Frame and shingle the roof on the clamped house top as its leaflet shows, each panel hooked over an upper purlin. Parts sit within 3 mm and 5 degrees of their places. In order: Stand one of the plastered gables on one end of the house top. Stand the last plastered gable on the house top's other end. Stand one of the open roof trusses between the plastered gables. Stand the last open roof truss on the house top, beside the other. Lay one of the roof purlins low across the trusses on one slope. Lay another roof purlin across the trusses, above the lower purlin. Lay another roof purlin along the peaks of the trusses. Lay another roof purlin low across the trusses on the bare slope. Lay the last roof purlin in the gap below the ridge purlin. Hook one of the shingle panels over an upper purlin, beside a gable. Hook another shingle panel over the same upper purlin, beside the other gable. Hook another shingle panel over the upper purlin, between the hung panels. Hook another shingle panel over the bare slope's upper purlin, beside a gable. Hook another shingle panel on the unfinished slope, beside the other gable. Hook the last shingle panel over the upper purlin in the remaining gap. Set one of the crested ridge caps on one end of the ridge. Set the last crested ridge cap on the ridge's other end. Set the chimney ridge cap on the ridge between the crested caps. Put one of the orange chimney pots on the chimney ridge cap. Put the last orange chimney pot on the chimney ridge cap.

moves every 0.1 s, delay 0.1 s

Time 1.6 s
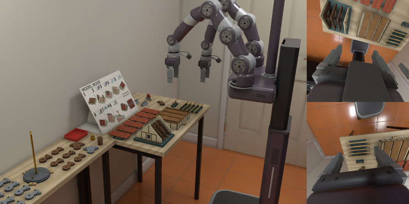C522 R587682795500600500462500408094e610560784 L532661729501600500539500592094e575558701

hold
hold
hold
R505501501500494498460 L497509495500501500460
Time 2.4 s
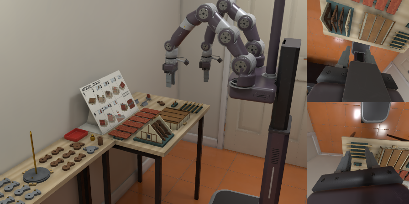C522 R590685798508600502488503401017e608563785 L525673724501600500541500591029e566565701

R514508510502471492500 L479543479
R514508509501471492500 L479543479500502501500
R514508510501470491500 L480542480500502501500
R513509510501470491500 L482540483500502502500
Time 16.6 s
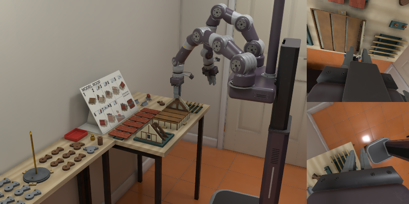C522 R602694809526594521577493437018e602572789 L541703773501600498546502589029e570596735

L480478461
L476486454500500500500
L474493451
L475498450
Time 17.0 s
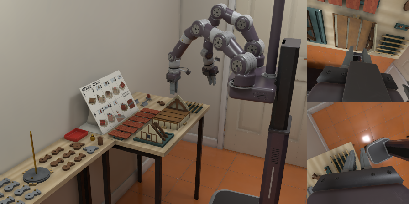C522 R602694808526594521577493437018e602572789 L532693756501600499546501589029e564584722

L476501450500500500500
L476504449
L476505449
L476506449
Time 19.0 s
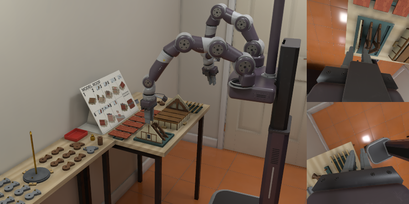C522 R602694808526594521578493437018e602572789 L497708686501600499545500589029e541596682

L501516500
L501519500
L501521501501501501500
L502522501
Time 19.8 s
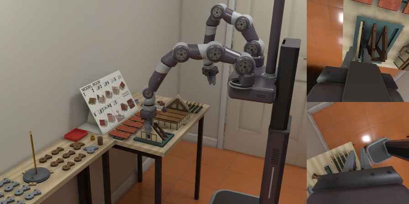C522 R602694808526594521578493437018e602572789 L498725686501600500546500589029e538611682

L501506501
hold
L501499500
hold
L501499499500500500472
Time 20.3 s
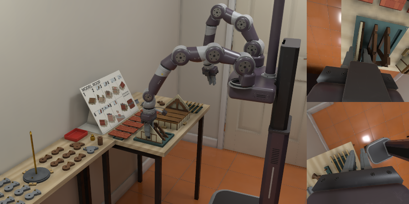C522 R602694808526594521578493437018e602572789 L497727686501600500546500589029e537612682

hold
L501499500
hold
hold
L501497500
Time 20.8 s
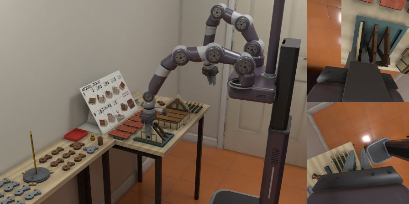C522 R602694808526594521578493437018e602572789 L497727686501600500546500589017e537612682

L501494500
L501484499
L500473499
L500461499
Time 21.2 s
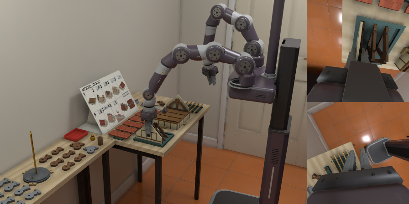C522 R602694808526594521577493437018e602572789 L497721686501600500546500589017e538607682

L502453501499500500500
L504450506499499501500
L507452513
L512461525
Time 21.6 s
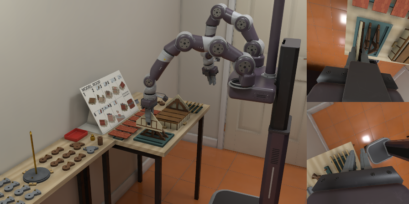C522 R602694808526594521577493437018e602572789 L498702688499600499545501589017e543590683

L517474535
L521490542
L523502546
L524510547501500499500
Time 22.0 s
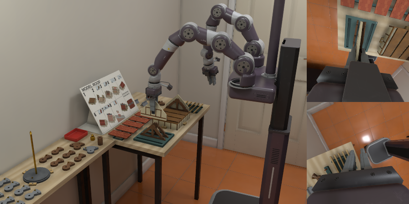C522 R602694808526594521577493437018e602572789 L506697704499600498545502589017e549584693

L524514546
L524517545501501499500
L523520544502501499500
L521523541
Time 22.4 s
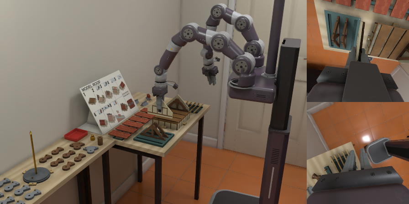C522 R602694808526594521578493437018e602572789 L515704723501600499546501589017e551589706

L518523536
L515520526
L510515517
L505508508
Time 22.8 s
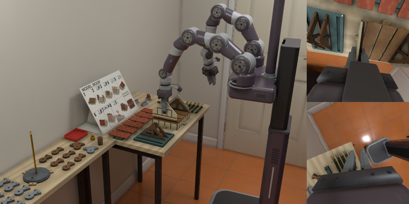C522 R602694808526594521578493437018e602572789 L521712734501600499546500589017e553596714

hold
hold
hold
L501499500499500501500
L502500501496499505500
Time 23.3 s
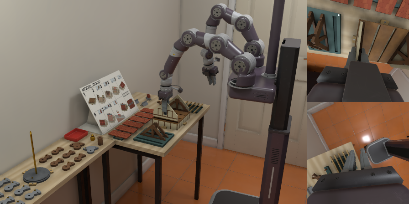C522 R602694808526594521578493437018e602572789 L521713735501600500546500589017e553596715

L502501502494499508500
Re500501500 L502501503494500509500e507499514
L502501503496500506500
L502503501499500503500
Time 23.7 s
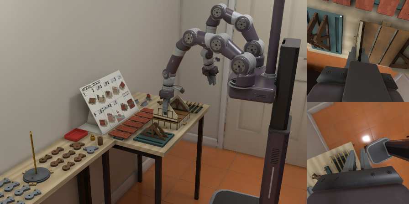C522 R602694808525594521577493437018e602572789 L522713736491599492545511589017e556596720

L501504499
hold
L501501500
L502500501
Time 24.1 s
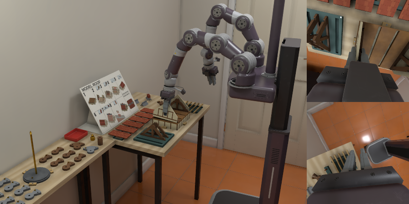C522 R602694808526594521578493437018e602572789 L522715736489599492545512589017e556597720

L502500502
L502500501502500500500
L502500499503500498500
L502501497505500497500
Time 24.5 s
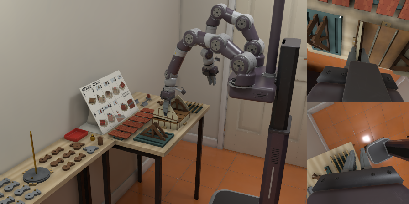C522 R602694808526594521578493437018e602572789 L522715737490599493545511588017e556597720

L502502496505500496500
L501501496504500496500
L500501496503500496500
L500502497502500496500
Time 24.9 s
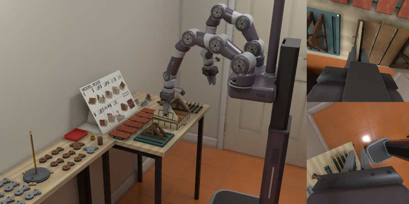C522 R602694808526594521578493437018e602572789 L523716736495600499546503589017e553597717

L499503498501500496500
L499504499499500496500
L500503499
L500502499499500499500
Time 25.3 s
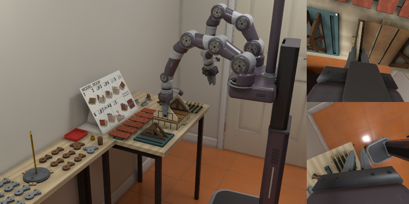C522 R602694808526594521578493437018e602572789 L522718736501600499546500589017e552600716

L500501499
hold
hold
L500499499500500500500
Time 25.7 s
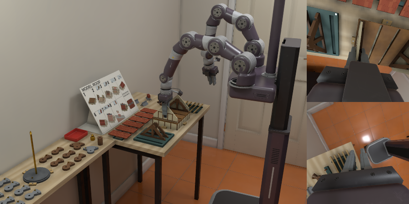C522 R602694808525594521578493437018e602572789 L522718736501600499546500589017e551601716

hold
hold
hold
hold
L501500499500500500512
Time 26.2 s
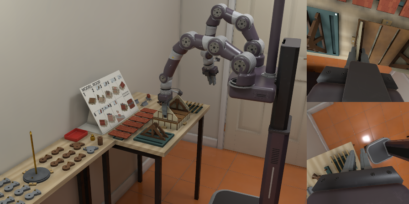C522 R602694808526594521578493437018e602572789 L522718736502600499546500589017e551600716

hold
hold
hold
L501498500
L501496499
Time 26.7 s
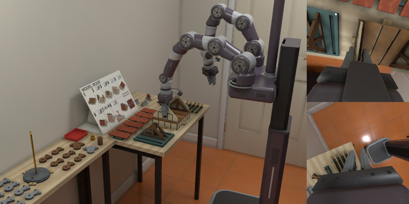C522 R602694808526594521578493437018e602572789 L522718736502600499546500589029e551601716

L500489499
L500479499
L500470499
L501464498
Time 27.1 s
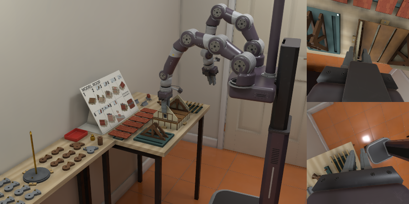C522 R602694808526594521577493437018e602572789 L521711735501600500546500589029e553594715

L499463493
L495464484
L490474472
L484488460
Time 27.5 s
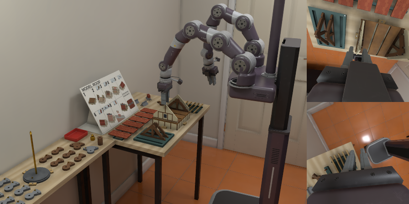C522 R602694808526594521577493437018e602572789 L519697730501600500546499589029e555583709

L481504455
L480518456
L481528460
L483533465
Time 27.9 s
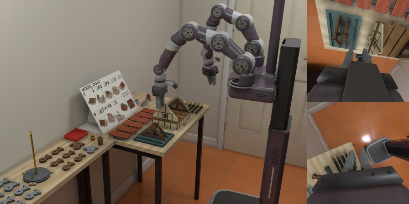C522 R602694808526594521578493437018e602572789 L511703712502600500546499589029e548588699

L487530472
L492524481
L496515490
L499506496
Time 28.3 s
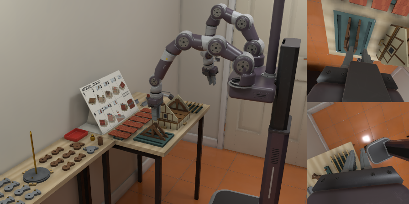C522 R602694808526594521578493437018e602572789 L507713704503600500546499589029e543597694

hold
hold
hold
L500504500
L500509500
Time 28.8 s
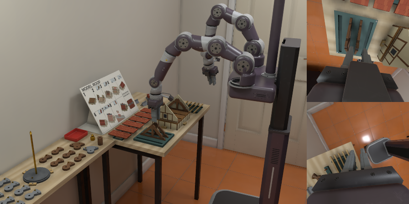C522 R602694808526594521578493437018e602572789 L507714704502600500546499589029e543598694

L501514499500499501500
L501518499
L500519499
L500519499
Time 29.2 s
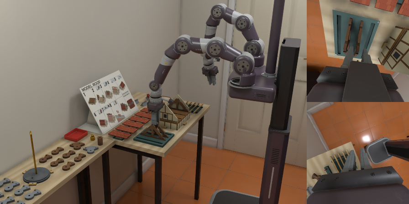C522 R602694808526594521578493437018e602572789 L506720704501600500545500589029e541604694

L501515500
L501510500
L501505500
hold
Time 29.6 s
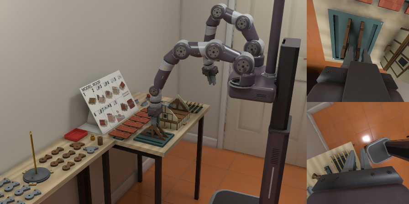C522 R602694808526594521578493437018e602572789 L506726704501600500545500589029e540608695

hold
hold
L500499499501500500472
hold
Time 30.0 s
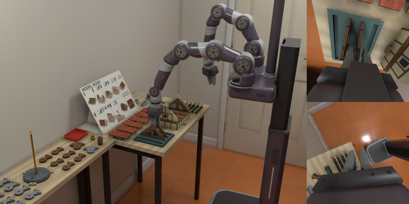C522 R602694808526594521578493437018e602572789 L506727703501600500545499589020e540609694

L501499500
hold
L501497500
L501495500
L502487501
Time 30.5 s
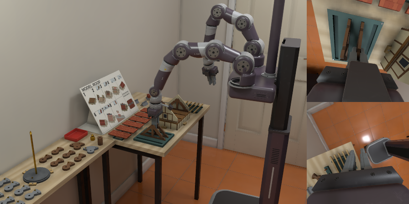C522 R602694808526594521578493437018e602572789 L506726703501600500545499589012e540608694

L504476504
L506464510
L509456517
L512452522
